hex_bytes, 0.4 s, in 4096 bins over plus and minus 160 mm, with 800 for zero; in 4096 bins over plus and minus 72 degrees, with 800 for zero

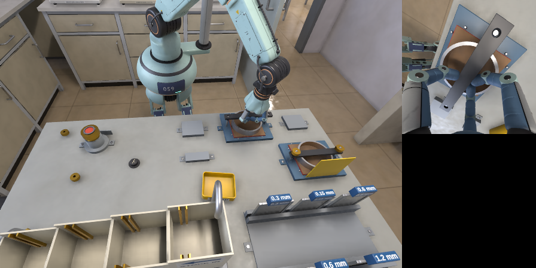R 219 575 573, -5 98 18, 11 18 -98, 16, tips 0 -27 132, 8 8 129, -7 8 130. Base. Camera 1457, 3 76 64, 100 -4 0

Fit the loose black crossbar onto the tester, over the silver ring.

806819885800800800FD7800800800800800800800800800800800800
